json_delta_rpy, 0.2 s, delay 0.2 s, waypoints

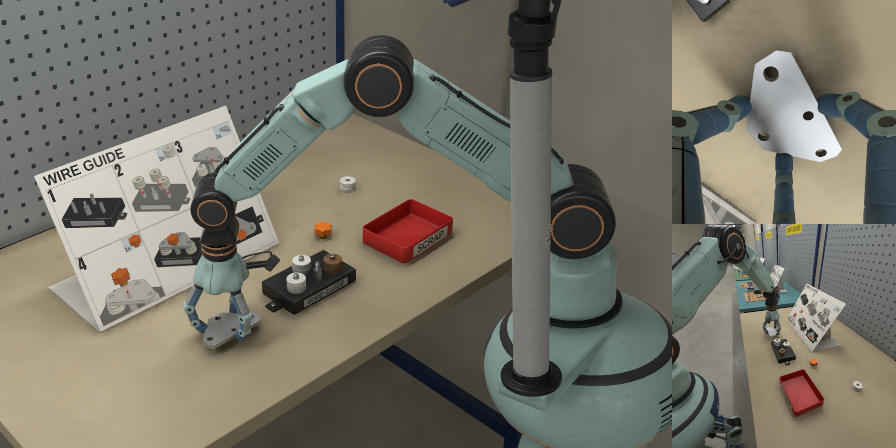R 447 336 24, 0 0 -100, -40 91 0, 64, tips 0 -40 146, 36 20 146, -34 20 146. Base. Camera -558 1183 1046, 56 -64 -53, -76 -66 -1

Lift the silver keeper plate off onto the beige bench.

{"arm": {"position": {"x": 0.1, "y": -0.1, "z": -7.1}, "rotation": {"roll": 0.1, "pitch": -0.1, "yaw": 0.0}, "grip": 0.35, "thumb": {"thumb_x": 0.0, "thumb_y": 17.0, "thumb_z": -4.6}, "index": {"index_x": -23.0, "index_y": -12.4, "index_z": -7.7}, "middle": {"middle_x": 21.3, "middle_y": -11.4, "middle_z": -7.7}}}
